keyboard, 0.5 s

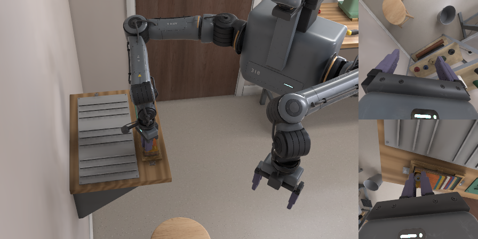R -73 1266 1098, 0 100 0, -58 0 82, 17. L 299 919 640, 0 100 0, 83 0 -56, 94. Base. Camera 1331, 3 71 70, 100 -5 0

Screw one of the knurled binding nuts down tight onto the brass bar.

R> e63 x4
